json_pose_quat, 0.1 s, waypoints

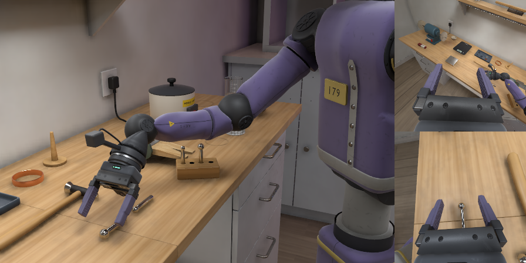R 534 -61 50, 54 54 -64, 71 -71 0, 68. L 364 230 437, 93 -25 -27, -25 -97 2, 68. Camera 602 616 423, -33 -89 -32, -94 34 0
{"right": {"position": [0.534, -0.061, 0.050], "rotation": [0.160, -0.837, -0.347, -0.391], "gripper": 0.068}, "left": {"position": [0.364, 0.230, 0.437], "rotation": [0.086, 0.792, -0.094, 0.597], "gripper": 0.068}}

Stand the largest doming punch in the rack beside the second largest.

{"right": {"position": [0.533, -0.061, 0.047], "gripper": 0.060}}
